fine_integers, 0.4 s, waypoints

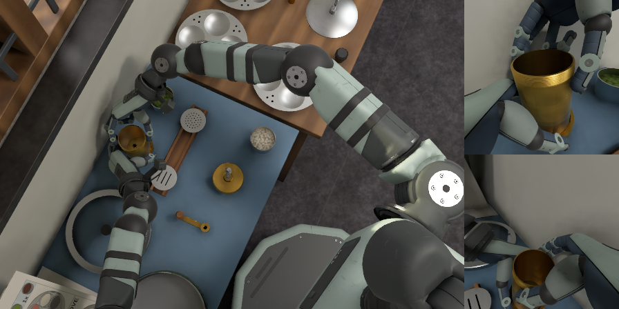R 611 -5 91, -40 47 -79, 76 65 0, 59, tips 13 2 104, 20 74 105, 5 73 105, -9 34 55. L 608 -2 15, 13 -66 -74, -98 -20 1, 64, tips 13 0 105, 20 -77 106, 6 -77 105, -9 -36 46. Base. Camera 252 125 1272, 13 -19 -97, -80 -61 1
61110,-531,9076,-10566,-22872,-3591,5897,1266,215,10446,1983,7399,10541,515,7346,10493,-853,3385,5519,60772,-204,1541,19877,-16222,7630,6392,1328,-20,10465,1982,-7651,10578,643,-7693,10497,-872,-3626,4635,0,0,0

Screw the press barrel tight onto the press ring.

61070,-490,9063,-15008,-20740,-5113,5424,1275,89,10447,1985,6616,10541,516,7100,10601,-852,3384,5528,60810,-189,1414,19888,-16174,7569,4893,1632,-4029,9861,1695,-5780,10492,623,-5709,10246,-870,-3582,4676,-2,-23,-2
